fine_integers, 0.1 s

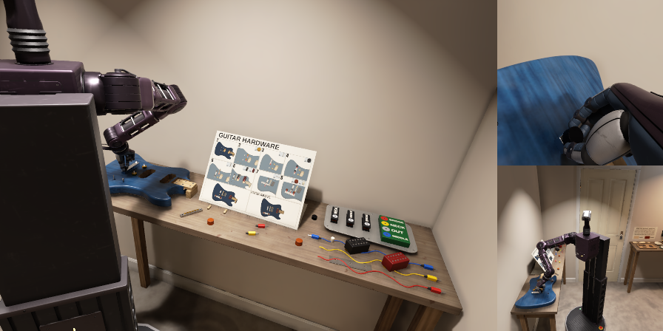R 474 -121 83, 0 0 -100, 97 -25 0, 13, tips 12 25 104, 20 51 105, 5 50 105, -9 35 47, -18 35 43. Base. Camera -713 -203 657, 83 -35 -44, -36 -93 7
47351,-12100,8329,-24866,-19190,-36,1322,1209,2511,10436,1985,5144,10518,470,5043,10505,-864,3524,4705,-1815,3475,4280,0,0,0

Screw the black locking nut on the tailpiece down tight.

47438,-11954,8301,-28875,-12351,-32,0,1541,3767,10048,1878,4681,10399,526,4460,10214,-884,3528,4681,-1762,3397,4339,-3,12,1
